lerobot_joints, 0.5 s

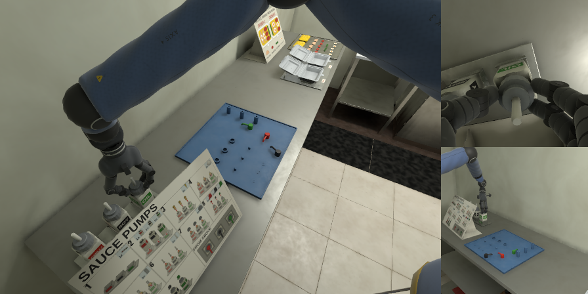R joints 111 7 -133 77 -55 28 -89, 905 -7 137, 0 0 -100, -34 -94 0, 38, tips 0 -31 176, 15 30 178, -15 29 178. Torso joints 721. Base. Camera 479 161 729, 35 -58 -74, -85 -52 1
{"j1.pos": 111.0, "j2.pos": 6.6, "j3.pos": -132.5, "j4.pos": 77.0, "j5.pos": -55.0, "j6.pos": 28.4, "j7.pos": -88.5, "grip.pos": 25, "thumb_x.pos": 0.0, "thumb_y.pos": -30.9, "thumb_z.pos": 176.2, "index_x.pos": 15.2, "index_y.pos": 29.9, "index_z.pos": 177.8, "middle_x.pos": -15.2, "middle_y.pos": 29.4, "middle_z.pos": 177.9, "t1.pos": 721.3, "forward.pos": 0.0, "left.pos": 0.0, "turn_left.pos": 0.0}

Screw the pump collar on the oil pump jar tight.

{"j1.pos": 104.7, "j2.pos": 10.6, "j3.pos": -119.7, "j4.pos": 74.2, "j5.pos": -67.7, "j6.pos": 20.9, "j7.pos": -33.3, "grip.pos": 15, "thumb_x.pos": 0.0, "thumb_y.pos": -20.7, "thumb_z.pos": 173.3, "index_x.pos": 15.2, "index_y.pos": 21.6, "index_z.pos": 176.0, "middle_x.pos": -15.2, "middle_y.pos": 20.6, "middle_z.pos": 175.8, "t1.pos": 721.4, "forward.pos": 0.0, "left.pos": 0.0, "turn_left.pos": 0.0}
